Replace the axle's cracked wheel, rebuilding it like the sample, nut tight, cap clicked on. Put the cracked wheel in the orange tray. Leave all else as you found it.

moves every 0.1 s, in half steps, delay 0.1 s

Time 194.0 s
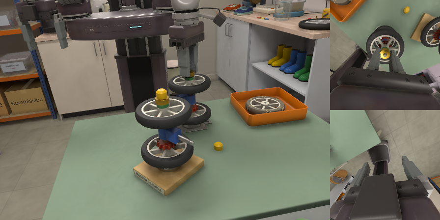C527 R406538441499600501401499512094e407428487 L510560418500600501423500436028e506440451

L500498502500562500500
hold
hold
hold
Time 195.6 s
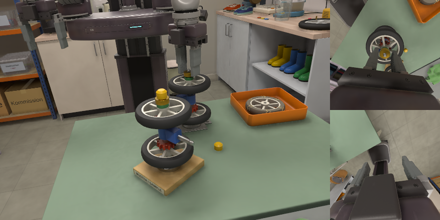C527 R406538441499600501401499512094e407428487 L510560418500600500583500444036e506441451

L498498502500396500500
L500498502500396502500
L500498502500394502500
L500498502500394500500
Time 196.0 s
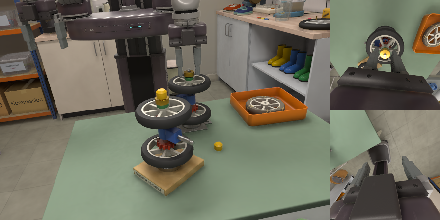C527 R406538441500600501401499512094e407428487 L510560418500600500598500521036e506441451

L500498502500396500500
L500498502500396500500
L500498502500396500500
L500498502500394500500
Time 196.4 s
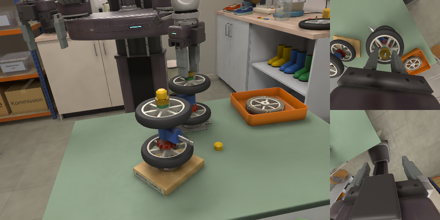C527 R406538441499600501401499512094e407428487 L510560418500600500554500584036e506441451

L500498502498394500500
L500498502498396500500
L500498502500396502500
L500498502500394502500
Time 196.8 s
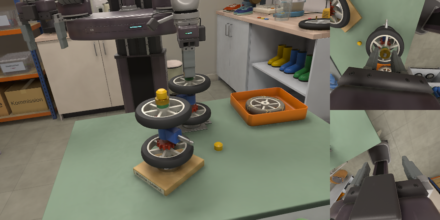C527 R406538441500600501401499512094e407428487 L510560418500600500477500597036e506441451

L500498502500394500500
L500498502500396500500
L498498502500396500500
L500498502500402500500
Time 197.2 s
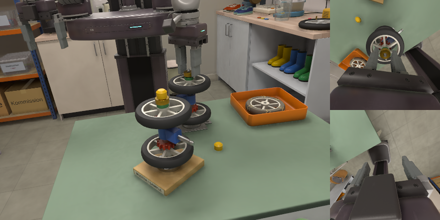C527 R406538441499600501401499512094e407428487 L510560418500600500410500543036e506441451

L500498502500438500500
hold
hold
hold
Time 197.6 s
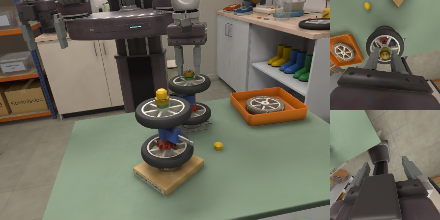C527 R406538441499600501401499512094e407428487 L510560418500600500404500527036e506441451

L500498502500544500474
L500498502500588500500
L500500502498604500500
L500500502498604500500
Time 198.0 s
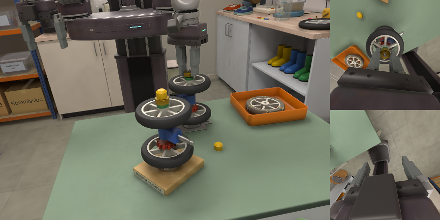C527 R406538442500600501401499512094e407428487 L510560418500600500430500571028e506441452

L500500502500606500500
L500500502500604498500
L500500502498604498500
L500500502500604500500
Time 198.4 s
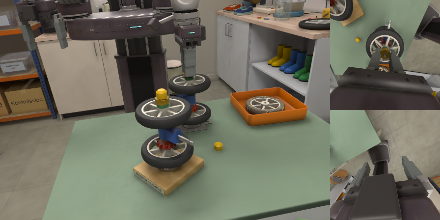C527 R406538441500600501401499512094e407428486 L510560418500600500502500600028e506441452

L500500502500606500500
L500500502500606500500
L500500502500604500500
L500500502500606500500
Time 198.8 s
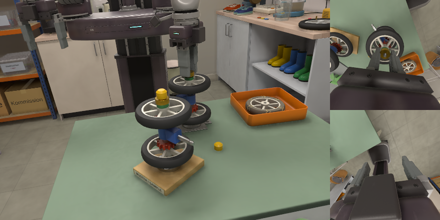C527 R406538441499600501401499512094e407428486 L510560418500600500573500568028e506441452

L500500500500606500500
L500500500500606500500
L500500500500606500500
L500500500498604500500
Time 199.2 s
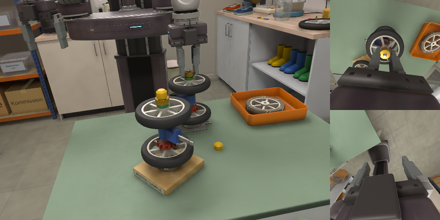C527 R406538442499600501401499512094e407428486 L510560418500600500600500494028e506441452

L500500500498604500500
L500500500500606500500
L500500502500606500500
L500500502498606500500
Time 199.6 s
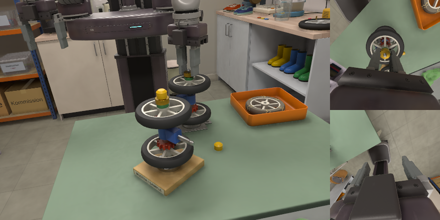C527 R406538442499600501401499512094e407428486 L510560418500600500566501425028e506441452

L500500502498604500500
L498500502500606500500
L498500502500604498500
L498500502498606500500
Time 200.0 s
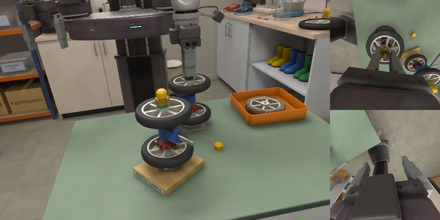C527 R406538442499600501401499512094e407428486 L510560418500600501483501401028e506441452

L500500502498606500500
L500500502500606500500
L500500502500606500500
L500500502498598500500
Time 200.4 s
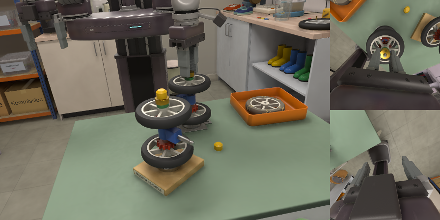C527 R406538441500600501401499512094e407428486 L510560418500600501423500436028e506441452

L500500502500560500500
L500498502500522500500
hold
hold
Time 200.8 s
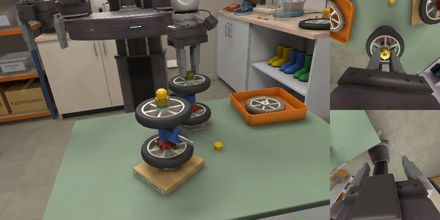C527 R406538441499600501401499512094e407428486 L510560418500600500409500459028e506441452

L500498502500456500510
L500498502500412500508
L500500502500396500500
L500498502498394500500
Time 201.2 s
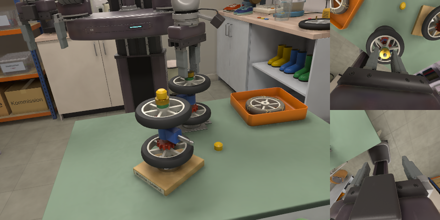C527 R406538441499600501401499512094e407428487 L510560418500600501442500419036e506441452

L500498502500396500500
L498498502500394500500
L500498502500394500500
L500498502500394500500
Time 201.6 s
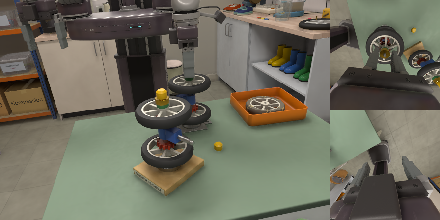C527 R406538441499600501401499512094e407428487 L510560418500600500518500402036e506441452

L500498502500396500500
L500500502500396500500
L500500502500396500500
L500498502500396500500
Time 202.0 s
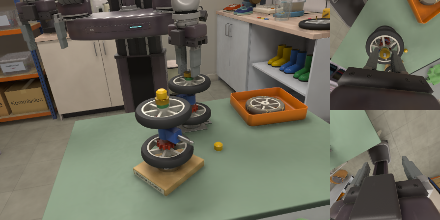C527 R406538441499600501401499512094e407428487 L510560418500600500583500444036e506442452

L500498502500396500500
L500498502498396500500
Re500502500 L500498502498394500500e501496494
L500498502500396502500
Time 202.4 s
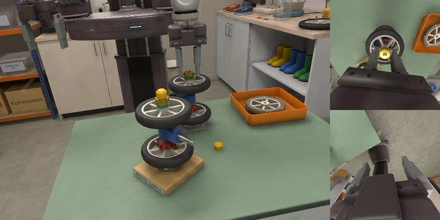C527 R406538442499600501401499512094e407428487 L510560418500600500598500520036e506441452

L499498504500394502500
L500498502500394500500
L498498502500396500500
L498500502500396500500
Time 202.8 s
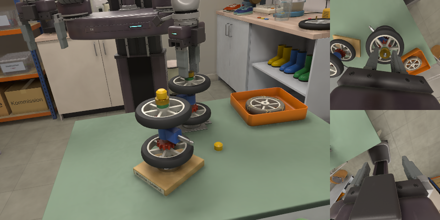C527 R406538441499600501401499512094e407428487 L510560418500600500554500584036e506441451

L500498502500394500500
L500498502500394500500
L500498502498396500500
L500498502498396500500
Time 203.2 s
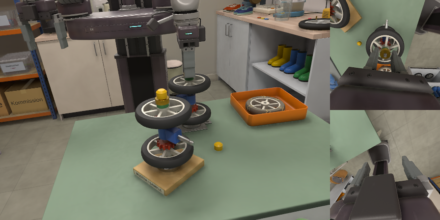C527 R406538441499600501401499512094e407428487 L510560418500600500477500597036e506441451

L500498502500394502500
L500498502500394502500
L500500502500394500500
L500498502500402500500
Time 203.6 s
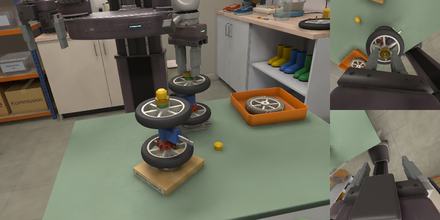C527 R406538441499600501401499512094e407428487 L510560418500600500414500552036e506441451

L500498502500438500500
hold
hold
hold
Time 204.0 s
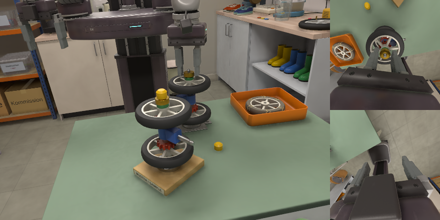C527 R406538441499600501401499512094e407428487 L510560418500600500404500526036e506441451

L500498502500544500474
L500498502498588500500
L500498502498606500500
L500498502500606498500
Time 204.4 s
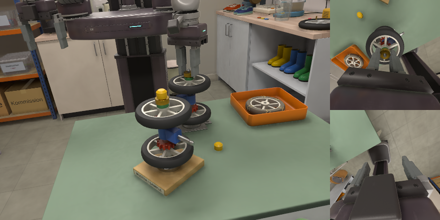C527 R406538442500600501401499512094e407428487 L510560418500600500430500572029e506441452

L500498502500604498500
L500498502500604500500
L500498502500606500500
L500498502500606500500
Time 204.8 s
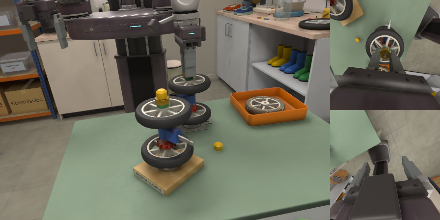C527 R406538441499600501401499512094e407428487 L510560418500600500502500600029e506441452

L500498502500606500500
L500498502500604500500
L500498500500604500500
L500498500500606500500
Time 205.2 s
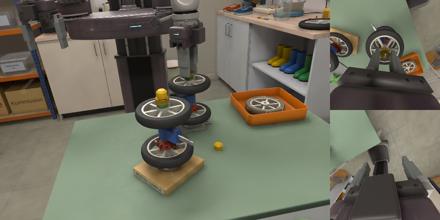C527 R406538441499600501401499512094e407428487 L510560418500600500573500568029e506441452

L500498500498606500500
L500498500498604500500
L500498500500604500500
L500498500500606500500
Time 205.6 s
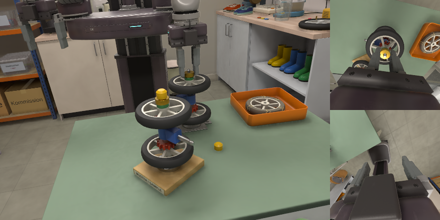C527 R406538442499600501401499512094e407428487 L510560418500600500600500495029e506441452

L500498500498606500500
L500498500498606500500
L500498500500606500500
L500498500500606500500
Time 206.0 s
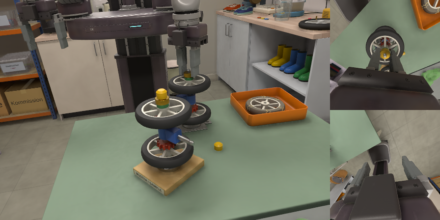C527 R406538442499600501401499512094e407428487 L510560418500600500567501425029e506441452

L498498502498606500500
L500498502500490500500
hold
hold
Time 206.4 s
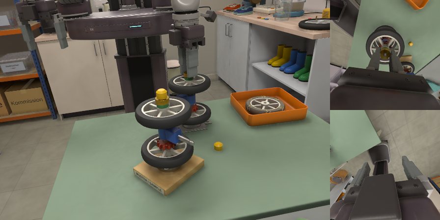C527 R406538441500600501401499512094e407428487 L510560418500600500553501415028e506441452

hold
hold
L502498502500514500500
L502498502500528500500
L502498502500534500500
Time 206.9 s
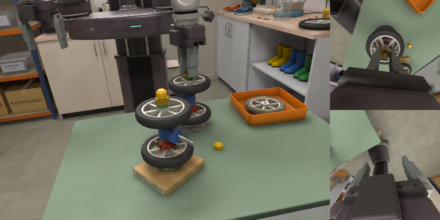C527 R406538441500600501401499512094e407428487 L510560418500600500548501412028e506441452

L502498502500536500500
L502498502500536500500
L502498502500532500500
L500498502500522500500
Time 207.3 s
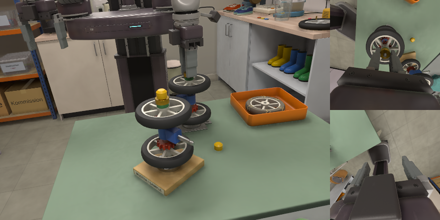C527 R406538441500600501401499512094e407428487 L510560418499600501525501403028e506441452

hold
hold
hold
L500498502500504500516
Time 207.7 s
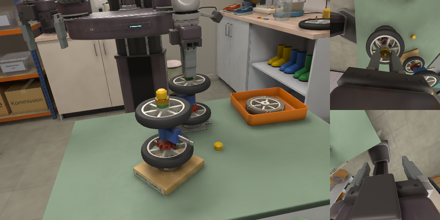C527 R406538441499600501401499512094e407428487 L510560418499600501520501402028e506442452

hold
hold
hold
L500486502
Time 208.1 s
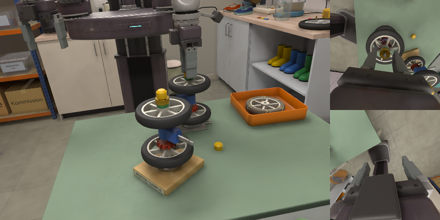C527 R406538441499600501401499512094e407428487 L510560418499600501518501402044e506441452

L500462502
L505452493
L514460476
L524480449
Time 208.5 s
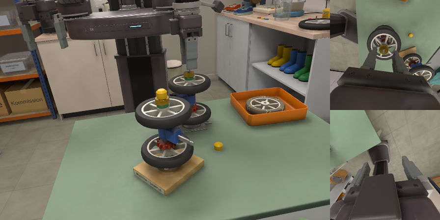C527 R406538442500600501401499512094e407428487 L511552415499600500518500402044e507437455

L533500428
L538518417
L538534419
L535552428
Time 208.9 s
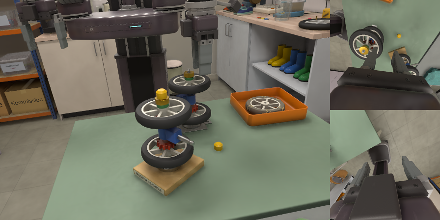C527 R406538441500600501401499512094e407428487 L519556398499600502518502402044e511447445

L529566440
L521578453
L515590468
L509594481
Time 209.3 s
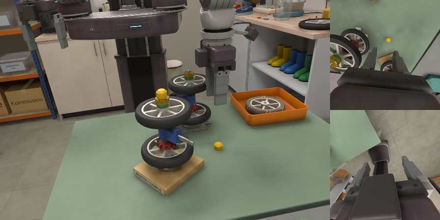C527 R406538441499600501401499512094e407428487 L524572387499600502518502402044e515464433

L503588490
L501574496
L500556500
L499536504
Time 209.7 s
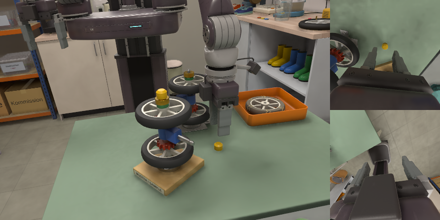C527 R406538441499600501401499512094e407428487 L525589385499600501518502402044e516478429

L499520504
L497510504
L498504502
hold
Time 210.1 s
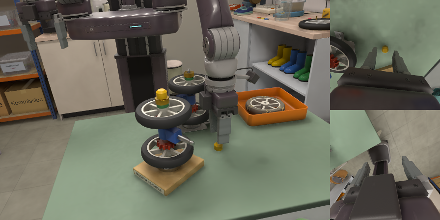C527 R406538441499600501401499512094e407428487 L525592386499600501518501402044e516480428

hold
hold
L500510502
L500524502498498498500
L500530502
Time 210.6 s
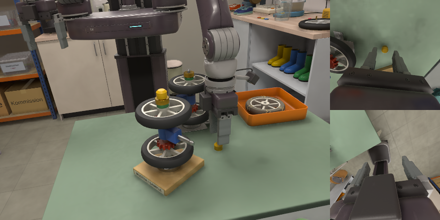C527 R406538442499600501401499512094e407428487 L525594386500600501518501402044e516482428

L498526502500500500500
L498518502
L500510500
L500504502
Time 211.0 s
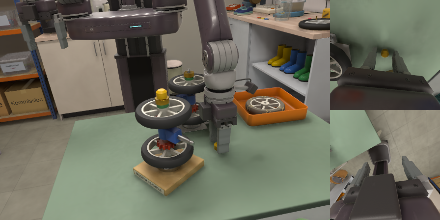C527 R406538441499600501401499512094e407428487 L525600386500600501519501402044e516487427

hold
hold
L500498502500500500466
hold
